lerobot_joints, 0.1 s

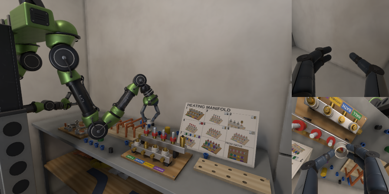R joints 33 14 128 -14 -107 -165, 423 -469 201, -2 5 -100, -55 83 5, 24, tips 0 -20 144, 12 21 146, -12 21 146. L joints 0 -50 142 1 -15 -1, 394 220 285, 88 0 47, 47 0 -88, 44, tips 0 31 145, 12 -30 147, -12 -30 147. Torso joints 645. Base. Camera -307 -941 481, 81 56 -17, 57 -82 0
{"right_j1.pos": 32.9, "right_j2.pos": 13.7, "right_j3.pos": 128.3, "right_j4.pos": -14.2, "right_j5.pos": -106.6, "right_j6.pos": -164.8, "right_grip.pos": 19, "right_thumb_x.pos": 0.0, "right_thumb_y.pos": -20.1, "right_thumb_z.pos": 144.3, "right_index_x.pos": 11.5, "right_index_y.pos": 21.3, "right_index_z.pos": 146.1, "right_middle_x.pos": -11.5, "right_middle_y.pos": 21.2, "right_middle_z.pos": 145.8, "left_j1.pos": 0.3, "left_j2.pos": -49.5, "left_j3.pos": 142.1, "left_j4.pos": 1.4, "left_j5.pos": -14.7, "left_j6.pos": -1.4, "left_grip.pos": 35, "left_thumb_x.pos": 0.0, "left_thumb_y.pos": 31.5, "left_thumb_z.pos": 145.4, "left_index_x.pos": 11.5, "left_index_y.pos": -30.0, "left_index_z.pos": 146.7, "left_middle_x.pos": -11.5, "left_middle_y.pos": -30.0, "left_middle_z.pos": 146.7, "t1.pos": 645.3, "forward.pos": 0.0, "left.pos": 0.0, "turn_left.pos": 0.0}

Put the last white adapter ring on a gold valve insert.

{"right_j1.pos": 41.4, "right_j2.pos": 7.4, "right_j3.pos": 132.6, "right_j4.pos": -9.7, "right_j5.pos": -103.9, "right_j6.pos": -169.3, "right_grip.pos": 7, "right_thumb_x.pos": 0.0, "right_thumb_y.pos": -2.0, "right_thumb_z.pos": 137.3, "right_index_x.pos": 11.5, "right_index_y.pos": 4.5, "right_index_z.pos": 140.2, "right_middle_x.pos": -11.5, "right_middle_y.pos": 6.3, "right_middle_z.pos": 140.8, "left_j1.pos": 0.3, "left_j2.pos": -49.5, "left_j3.pos": 142.1, "left_j4.pos": 1.5, "left_j5.pos": -14.8, "left_j6.pos": -1.5, "left_grip.pos": 35, "left_thumb_x.pos": 0.0, "left_thumb_y.pos": 31.7, "left_thumb_z.pos": 145.4, "left_index_x.pos": 11.5, "left_index_y.pos": -30.3, "left_index_z.pos": 146.8, "left_middle_x.pos": -11.5, "left_middle_y.pos": -30.3, "left_middle_z.pos": 146.8, "t1.pos": 645.2, "forward.pos": 0.0, "left.pos": 0.0, "turn_left.pos": 0.0}
